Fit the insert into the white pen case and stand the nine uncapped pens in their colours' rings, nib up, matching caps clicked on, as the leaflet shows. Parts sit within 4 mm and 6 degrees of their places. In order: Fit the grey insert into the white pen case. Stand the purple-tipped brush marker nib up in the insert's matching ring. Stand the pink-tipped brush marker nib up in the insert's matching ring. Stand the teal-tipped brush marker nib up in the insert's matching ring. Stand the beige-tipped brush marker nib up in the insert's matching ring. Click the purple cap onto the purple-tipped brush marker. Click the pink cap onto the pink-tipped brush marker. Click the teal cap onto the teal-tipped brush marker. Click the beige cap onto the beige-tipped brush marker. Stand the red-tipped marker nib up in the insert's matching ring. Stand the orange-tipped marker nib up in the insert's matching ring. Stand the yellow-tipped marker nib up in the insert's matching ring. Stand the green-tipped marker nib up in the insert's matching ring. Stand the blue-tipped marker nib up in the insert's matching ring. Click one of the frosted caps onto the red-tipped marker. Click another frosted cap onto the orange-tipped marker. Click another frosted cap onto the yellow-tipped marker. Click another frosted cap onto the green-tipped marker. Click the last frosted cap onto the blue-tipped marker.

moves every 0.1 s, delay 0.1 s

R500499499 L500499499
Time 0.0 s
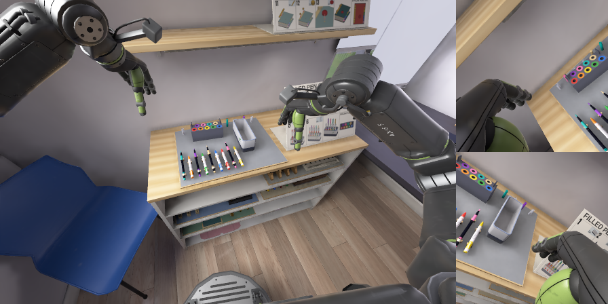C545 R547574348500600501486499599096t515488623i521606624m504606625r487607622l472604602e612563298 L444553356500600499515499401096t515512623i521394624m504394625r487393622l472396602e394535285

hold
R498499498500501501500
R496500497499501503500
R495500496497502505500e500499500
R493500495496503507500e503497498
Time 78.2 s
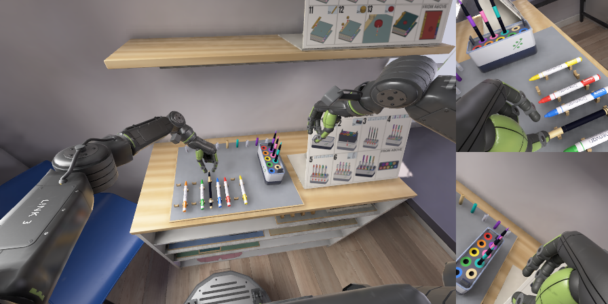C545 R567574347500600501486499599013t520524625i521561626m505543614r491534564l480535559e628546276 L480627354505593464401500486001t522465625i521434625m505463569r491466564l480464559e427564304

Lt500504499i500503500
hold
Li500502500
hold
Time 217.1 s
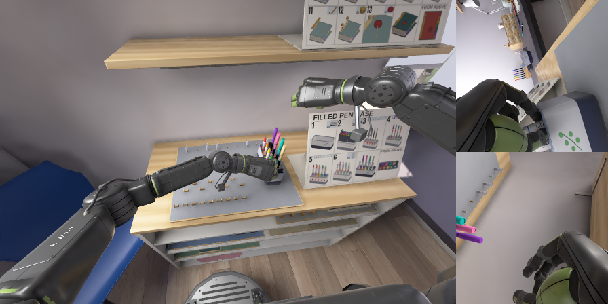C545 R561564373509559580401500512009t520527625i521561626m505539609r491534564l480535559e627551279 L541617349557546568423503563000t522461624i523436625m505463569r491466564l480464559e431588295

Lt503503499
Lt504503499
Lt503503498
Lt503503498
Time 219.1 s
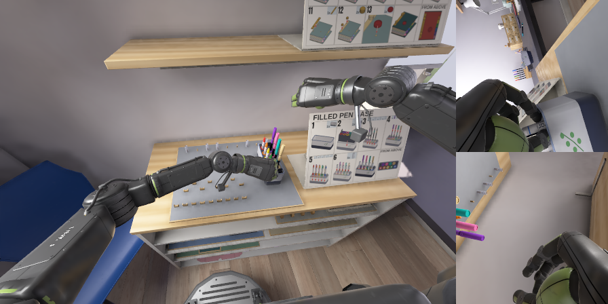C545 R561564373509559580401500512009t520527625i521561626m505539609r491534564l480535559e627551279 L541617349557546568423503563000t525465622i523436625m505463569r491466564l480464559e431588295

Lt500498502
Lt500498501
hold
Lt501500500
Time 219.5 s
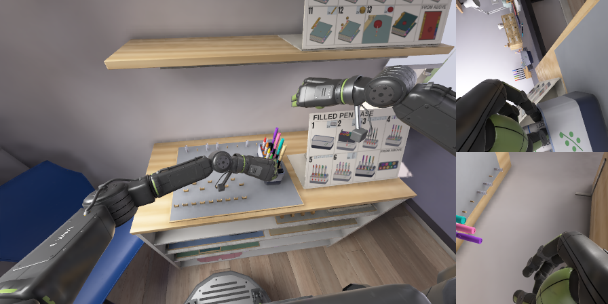C545 R561564373509559580401500512009t520527625i521561626m505539609r491534564l480535559e627551279 L541617349557546568423503563000t524462624i523436625m505463569r491466564l480464559e431588295

Lt501502499
Lt502503499
Lt502502498
Lt502503498
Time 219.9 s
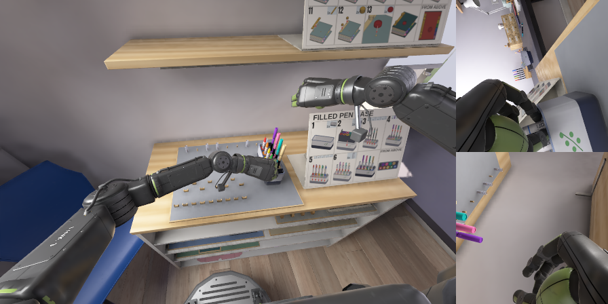C545 R561564373509559580401500512009t520527625i521561626m505539609r491534564l480535559e627551279 L541617349557546568423503563000t524463623i523436625m505463569r491466564l480464559e431588295

Lt502502499
Lt501501501
Lt501497501
Lt501498502
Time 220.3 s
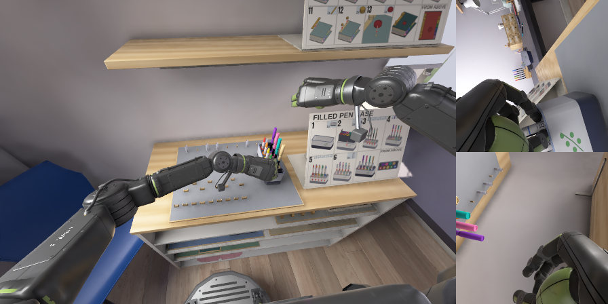C545 R561564373509559580401500512009t520527625i521561626m505539609r491534564l480535559e627551279 L541617349557546568423503563000t525464622i523436625m505463569r491466564l480464559e431588295

Lt501498501
Lt501499501
hold
Lt501501500
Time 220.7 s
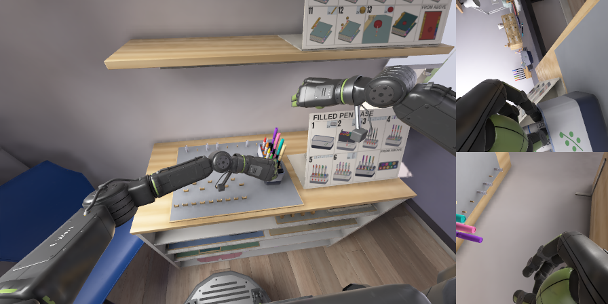C545 R561564373509559580401500512009t520527625i521561626m505539609r491534564l480535559e627551279 L541617349557546568423503563000t524462624i523436625m505463569r491466564l480464559e431588295

hold
Lt501503499
Lt501503499
Lt501503499
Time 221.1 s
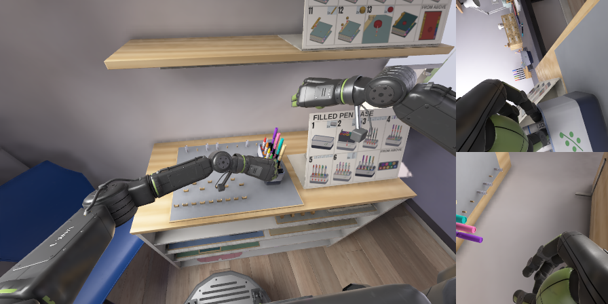C545 R561564373509559580401500512009t520527625i521561626m505539609r491534564l480535559e627551279 L541617349557546568423503563000t524463623i523436625m505463569r491466564l480464559e431588295

hold
Lt501501500
Lt501500501
Lt501498501
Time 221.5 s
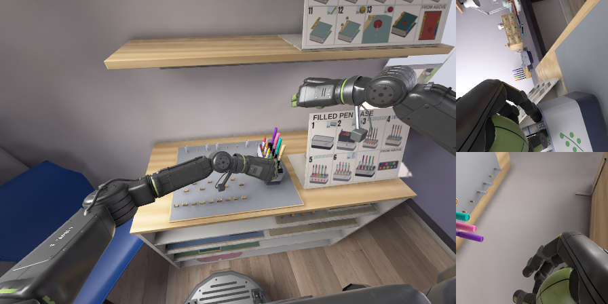C545 R561564373509559580401500512009t520527625i521561626m505539609r491534564l480535559e627551279 L541617349557546568423503563000t524464622i523436625m505463569r491466564l480464559e431588295

Lt501498501
Lt501498501
Lt501499501
Lt501500501
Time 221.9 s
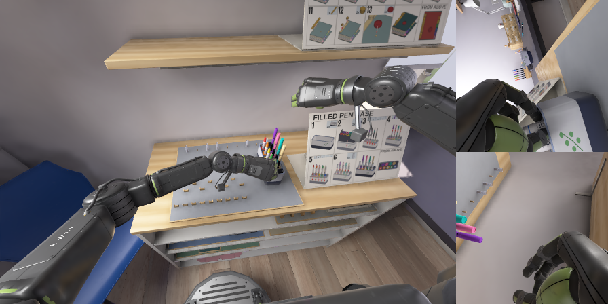C545 R561564373509559580401500512009t520527625i521561626m505539609r491534564l480535559e627551279 L541617349557546568423503563000t524462624i523436625m505463569r491466564l480464559e431588295

Lt501501500
Lt501503499
hold
Lt502502498
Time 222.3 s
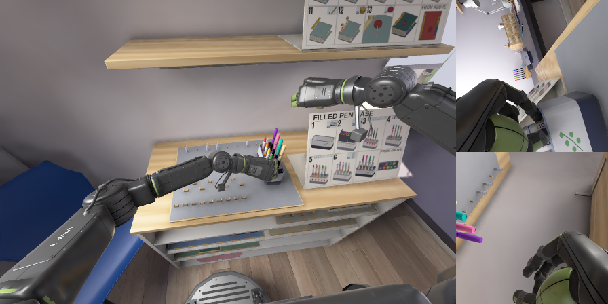C545 R561564373509559580401500512009t520527625i521561626m505539609r491534564l480535559e627551279 L541617349557546568423503563000t524463624i523436625m505463569r491466564l480464559e431588295

Lt502502498
R496500499 L498498497t502502499
R483507500 L492494491t501501501
R469515501501501500500 L483489486t501497501
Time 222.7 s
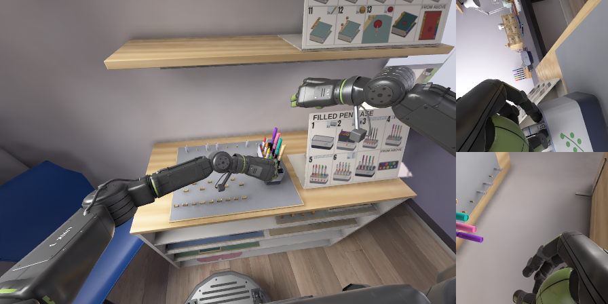C545 R560565374510559580401500512009t520527625i521561626m505539609r491534564l480535559e626551279 L541617349557546568423503563000t525465622i523436625m505463569r491466564l480464559e431588295

R459521503501502500500 L470485487498499500500t500497502e468485499
R454523503501502499500 L459483492495497500500t498502502i499500500
R451525503501502499500 L452484497493496500500t497505501
R451525503501502500500 L450484500493495500500t497505501i499500501
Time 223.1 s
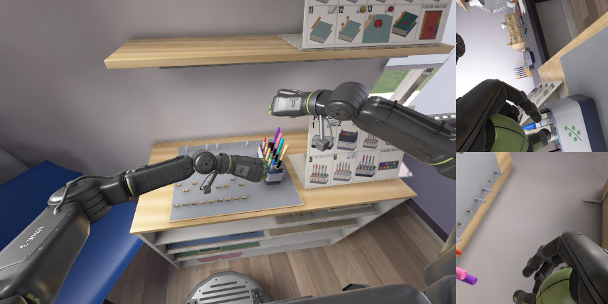C545 R543574375512558581401501514009t520527625i521561626m505539609r491534564l480535559e621555289 L527611344555549567421506561000t524464624i522436625m505463569r491466564l480464559e418583294

R452525503501502500500 L450485501493495500500e463488484
R453524503502502500500 L450484501492495500500t499502500i499500500
R453524503502502500500 L450484501492495500500
R453525503501502500500 L450485501493495500500
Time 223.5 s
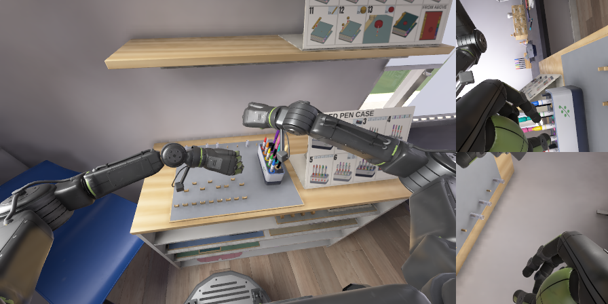C545 R523585377514557581402500518009t520527625i521561626m505539609r491534564l480535559e608564301 L506605344550557565416512553004t522469625i521436625m505463569r491466564l480464559e402578287

R452524504501502499500 L450485501493495500500e472487480
R452524504502502499500 L449485502492495501500
R453524503502502500500e456519516 L449485502492495501500
R454525503501502500500 L450485502493495500500
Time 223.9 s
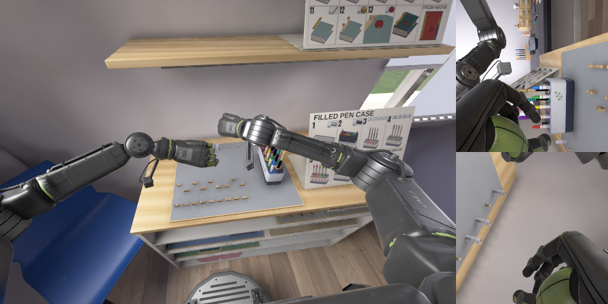C545 R503596379518555581402501521009t520527625i521561626m505539609r491534564l480535559e591574311 L484599345545564562413517545005t522469624i521436625m505463569r491466564l480464559e390573277

R454524503501502500500 L451485502493495500500
R453525503501502500500 L451485502493495500500
R453525504502502500500 L450485502493494501500e485487482
R454525504 L450485501492495501500e487484485
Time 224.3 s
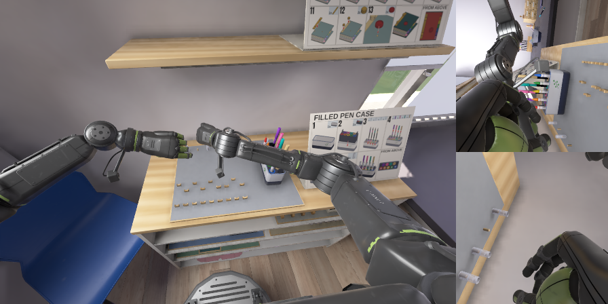C545 R483607381521554581403500524009t520527625i521561626m505539609r491534564l480535559e571582315 L462594345541570558410522536005t522469624i521436625m505463569r491466564l480464559e382569268

R454524504501501500500 L451485502492495500500
R455524504501502500500 L454486502493495500500
R455525503501502500500e446503493 L463489501494496501500
R457524503501501500500e447492495 L474491500496497501500
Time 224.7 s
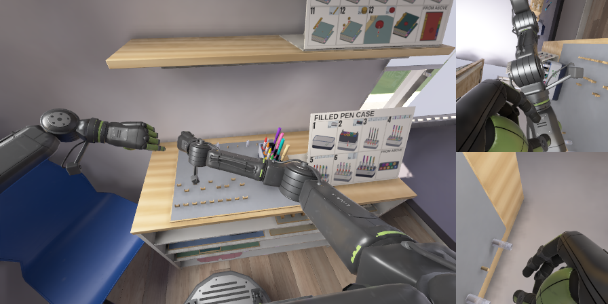C545 R463619383523553582404501527009t520527625i521561626m505539609r491534564l480535559e549587313 L441588346537576553407526527005t522469624i521436625m505463569r491466564l480464559e377564261

R464518503502501500500e454486495 L487495500
R475512503e464489494
R489505502e480495496 L502498499500500500500
R499501500500500501500
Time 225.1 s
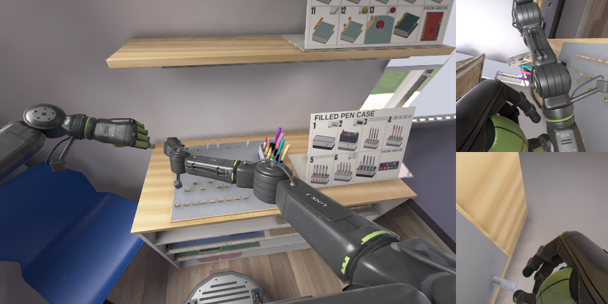C545 R449626384525551582404501529009t520527625i521561626m505539609r491534564l480535559e530584310 L436587346535578552407526525005t522469624i521436625m505463569r491466564l480464559e377562259

hold
hold
hold
hold
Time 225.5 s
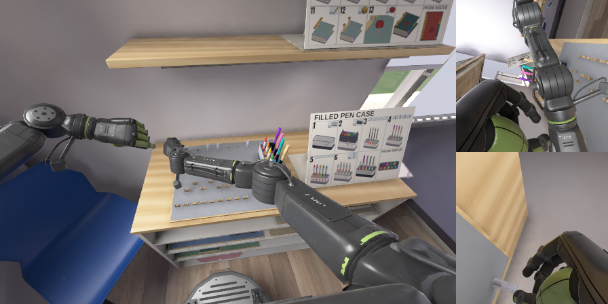C545 R449626384525551582404500529009t520527625i521561626m505539609r491534564l480535559e529583310 L436586346535578552407526524005t522469624i521436625m505463569r491466564l480464559e376562259

R502499500 L502500500
hold
hold
hold
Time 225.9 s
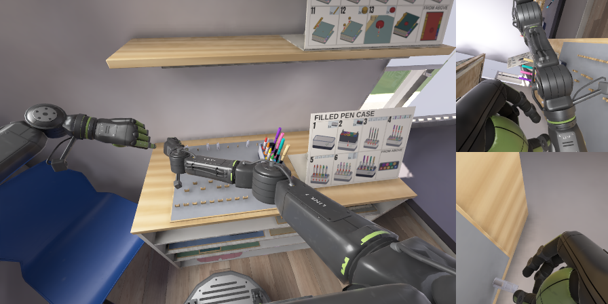C545 R449626385525552582404500529009t520527625i521561626m505539609r491534564l480535559e529583310 L436587346535578552407526524005t522469624i521436625m505463569r491466564l480464559e377562260

R504505507
R507512515
R507513517
R506509514
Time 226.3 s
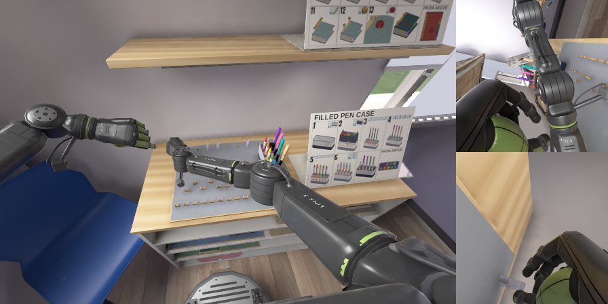C545 R451630389525552582404500529009t520527625i521561626m505539609r491534564l480535559e528584309 L436587346535578552407526524005t522469624i521436625m505463569r491466564l480464559e377562260

R504504507
hold
hold
R501498499
hold
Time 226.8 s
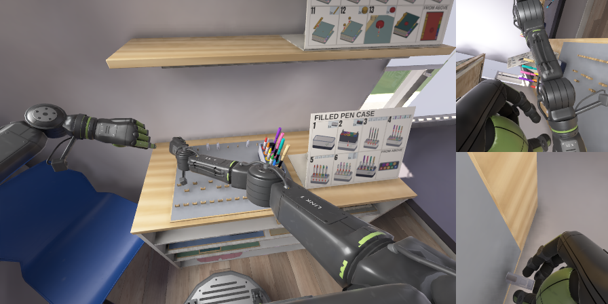C545 R452632392525552582404500529009t520527625i521561626m505539609r491534564l480535559e525584308 L436587346535578552407526524005t522469624i521436625m505463569r491466564l480464559e377562260

L501499499
Rt500507500i500496500m500503504
Ri500492497
Ri500492497
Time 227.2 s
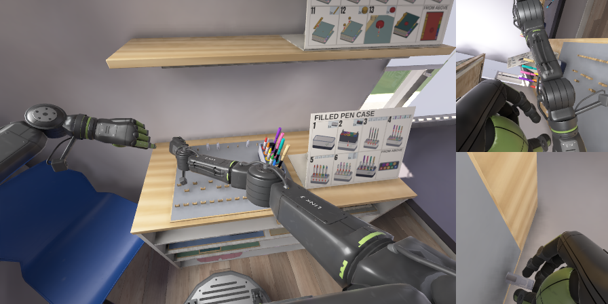C545 R452632392525552582404500529005t520530625i521558626m505541612r491534564l480535559e525584308 L436587346535578552407526524005t522469624i521436625m505463569r491466564l480464559e377562260

Rt499503500i500492497m499502503
Rt499505499i500492497m499504504
Rt499508498i500492497m499505504
Rt499509498m499506504
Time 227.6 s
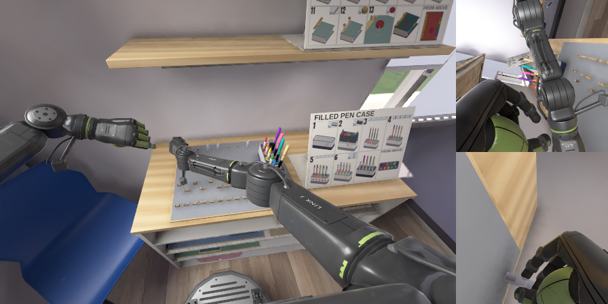C545 R452632392525551582404500529003t519531625i522555624m505542614r491534564l480535559e525584308 L436587346535578552407526524005t522469624i521436625m505463569r491466564l480464559e377562260

Rt499509497m499506504
Rt500510498
Rt501509498
hold
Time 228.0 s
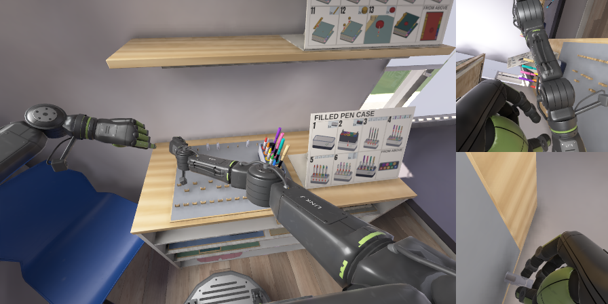C545 R452632392525551582404500529003t519532625i523556624m505544614r491534564l480535559e525584308 L436587346535578552407526524005t522469624i521436625m505463569r491466564l480464559e377562260

hold
R501487499
R504474498
R518469497500503500500t500501499m501496497
R534473496500506500500m501493495e536494515
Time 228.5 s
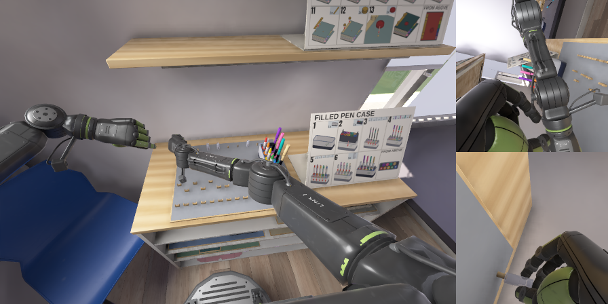C545 R452627392524552582404500529004t519533625i523556624m504547617r491534564l480535559e528582310 L436587346535578552407526524005t522469624i521436625m505463569r491466564l480464559e377562260

R544478495500507500500t501502499m501494495e542496513
R548481494500508500500t501506498m501494495e543498509
R550482494500509500500t501509498i499494498m500497498e541499506
R550483494500509500500t502512497i499494497m500500501e540497504
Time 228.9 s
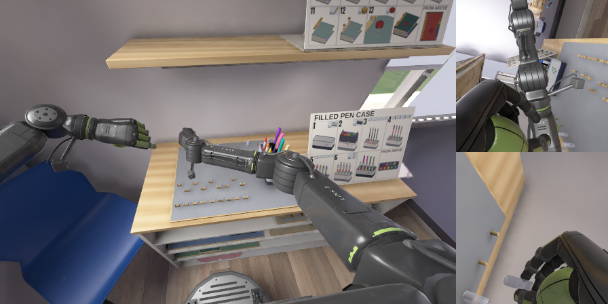C545 R469618390532552579407500538003t519529625i522553623m505540612r491534564l480535559e546581316 L436587346535578552407526524005t522469624i521436625m505463569r491466564l480464559e376562260

R550483494500509500500
R551483494500509500500t500506500m500504503
R551483494500509499500t500508499m500505503
R550483494500509499500t500509499m500506504
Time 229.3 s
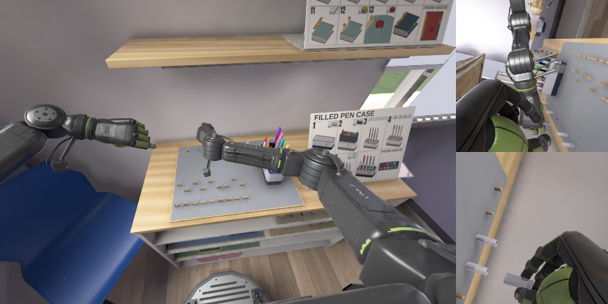C545 R490610387542552575413499549001t519531625i522554623m505540612r491534564l480535559e563580317 L436587346535578552407526524005t522469624i521436625m505463569r491466564l480464559e376562260

R550482494500509500500t500510498m500506504
R550483494500509500500t500510498e534489495
R550483494500509500500t501510497
R550483494500509500500
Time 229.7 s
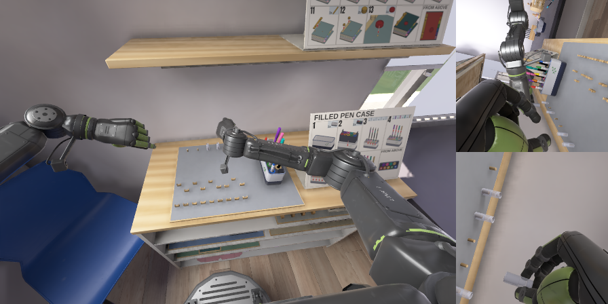C545 R511603385551552569419500559003t519532626i522554623m505545615r491534564l480535559e578577315 L436587346535578552407526524005t522469624i521436625m505463569r491466564l480464559e376562260

R550484494500509500500
R549485494500508499500
R541490495500507499500
R531496496500506500500 L501499499
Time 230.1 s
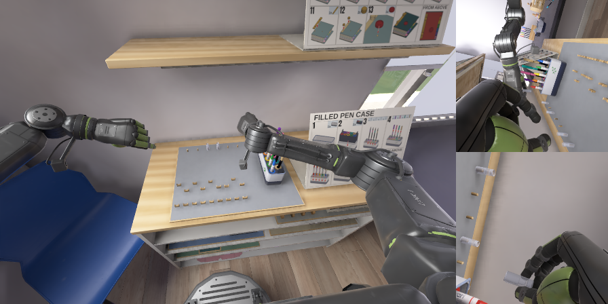C545 R532597382559551563427500569003t519532625i522554623m505546616r491534564l480535559e592573310 L436587346535578552407526524005t522469624i521436625m505463569r491466564l480464559e376562260

R517500497
hold
R501499499
hold
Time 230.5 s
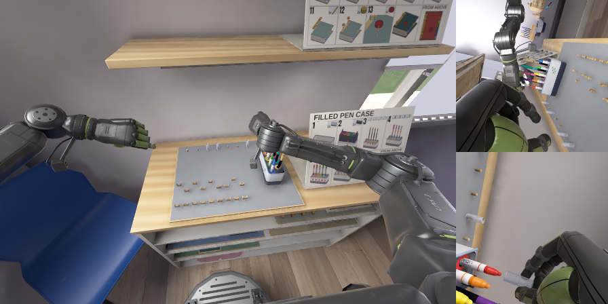C545 R541596381562551559431500572003t519532625i522554623m505546616r491534564l480535559e598573307 L436587346535578552407526524005t522469624i521436625m505463569r491466564l480464559e376562260

hold
R501501500
R502503501
R503505502501500501500
R502504501
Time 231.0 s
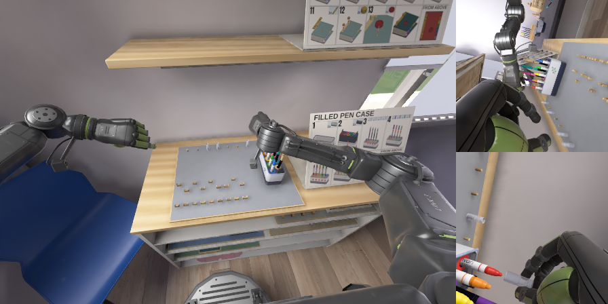C545 R541597382562551559431500572003t519532625i522554623m505546616r491534564l480535559e598573307 L436587346535578552407526524005t522469624i521436625m505463569r491466564l480464559e376562260

R501504500
R500505499
R501505499
R501503499
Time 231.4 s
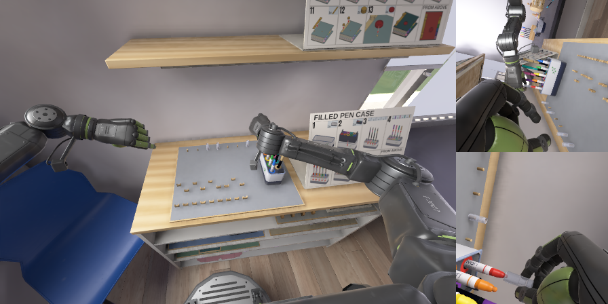C545 R541599382562551560431499572003t519532625i522554623m505546616r491534564l480535559e598574307 L436587346535578552407526524005t522469624i521436625m505463569r491466564l480464559e376562260

hold
hold
hold
R499508498e499499501
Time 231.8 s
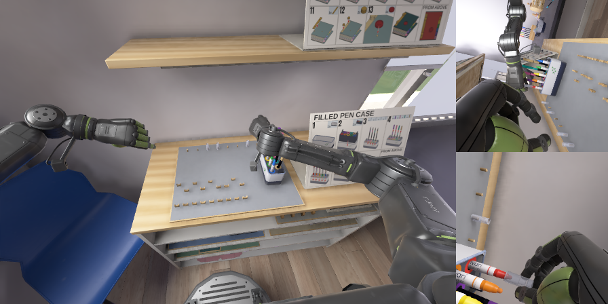C545 R542600382562551560431499572003t519532625i522554623m505546616r491534564l480535559e598575306 L436587346535578552407526524005t522469624i521436625m505463569r491466564l480464559e376562260

R499517497e499504499
R500516498
R501512499
R501515499t500502499m500501501
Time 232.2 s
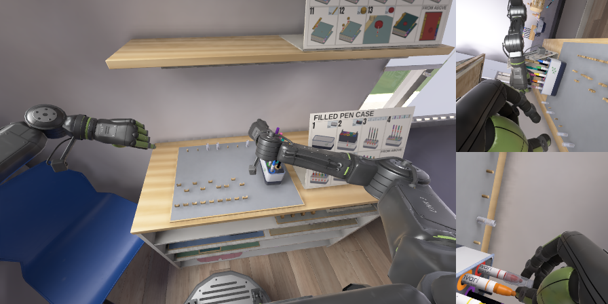C545 R541604382562550560431498572003t519532625i522554623m505546615r491534564l480535559e598576307 L436587346535578552407526524005t522469624i521436625m505463569r491466564l480464559e376562260

R502519499
R502521499t501503498
R502522498t501506498
R502522497t502509498i499494498
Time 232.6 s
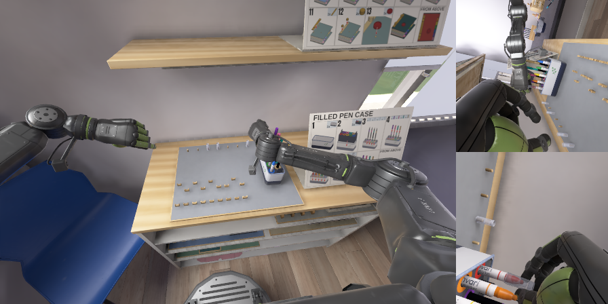C545 R541605384562549561431496572002t519530625i522551622m505543612r491534564l480535559e597577307 L436587347535578552407526525005t522469624i521436625m505463569r491466564l480464559e376562261

Rt503512497i499494497m500503503
R502516497
R501510497
R501506497t500504500
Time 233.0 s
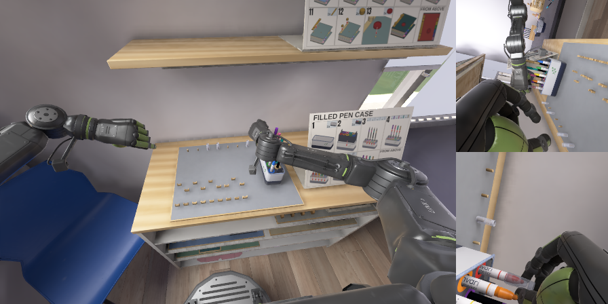C545 R541605384562550561431497572002t519531625i522551622m505543611r491534564l480535559e597577307 L436587347535578552407526524005t522469624i521436625m505463569r491466564l480464559e376562261

R501503497t500506500
R501502497t500508500m500501502
Rt501509499
Rt501511498
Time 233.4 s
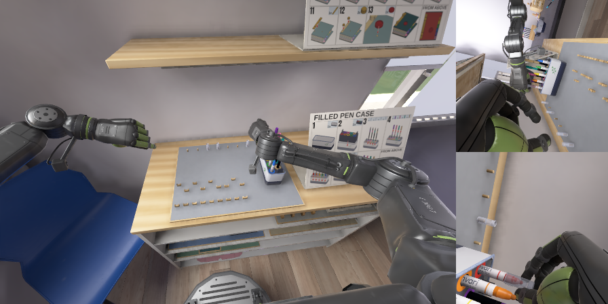C545 R541604383562551560431498572002t519530626i522551622m505543612r491534564l480535559e597576306 L436587346535578552407526524005t522469624i521436625m505463569r491466564l480464559e376562260

Rt502511497m500501501
hold
hold
R501507498
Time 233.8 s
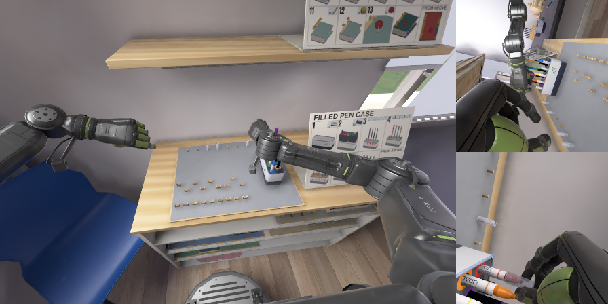C545 R541604383562551560431498572002t519532626i522552622m505544612r491534564l480535559e597576306 L436587346535578552407526524005t522469624i521436625m505463569r491466564l480464559e376562260

R501512497
R501517497
R501521497t501503498
R501524498
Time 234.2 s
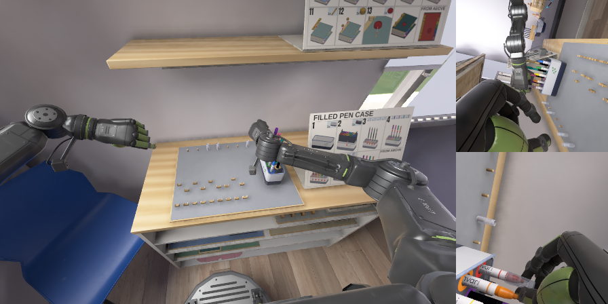C545 R542605384562549561431497572001t519531626i522551622m505543611r491534564l480535559e598577307 L436587347535578552407526525005t522469624i521436625m505463569r491466564l480464559e376562261

R502526498t501505497
R503526497t502509497i499495497
R503525496t502512497i499495497
R503518496t502511498i500494497m500502503
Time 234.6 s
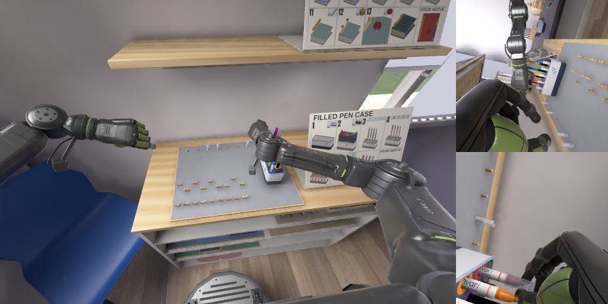C545 R541605385562549562431496572000t519529624i521548620m505541608r491534564l480535559e597578307 L436587347535578552407526525005t522469624i521436625m505463569r491466564l480464559e377562261

R502511496
R502505497
R501501497t504510498
R501500497t505510498
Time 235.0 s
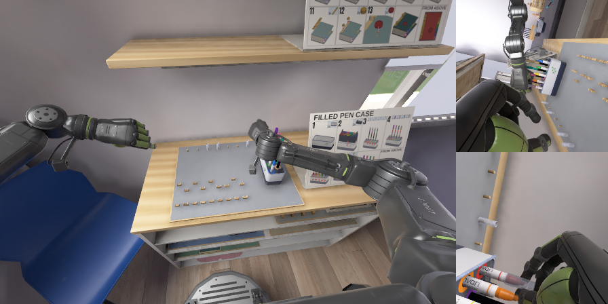C545 R541605383562551560431498572000t519530625i523549621m505542608r491534564l480535559e597577306 L436587346535578552407526524005t522469624i521436625m505463569r491466564l480464559e376562260

Rt505509498
Rm500501501
Rt503508498i498492496
Rt503493500i501506502
Rt504491500i500505501
